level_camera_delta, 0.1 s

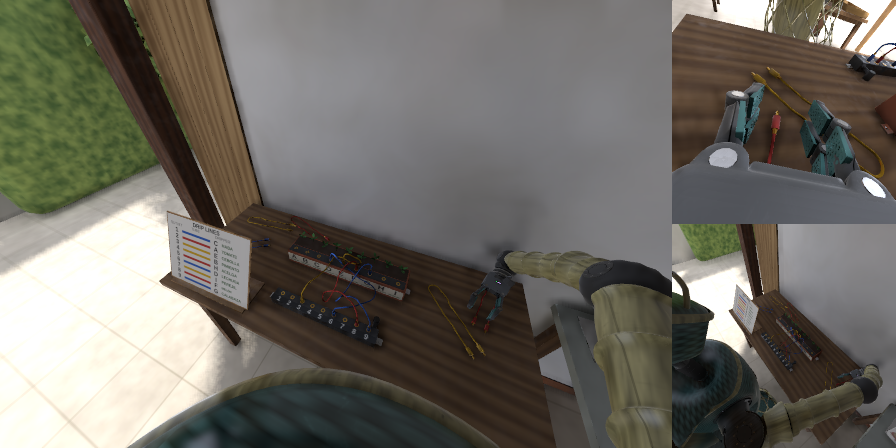R 549 804 417, -62 44 -65, -73 -1 69, 60. Base. Head 23 42. Camera 863, 0 66 75, 100 0 0

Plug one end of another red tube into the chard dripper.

R500500500500500500500 B500500500
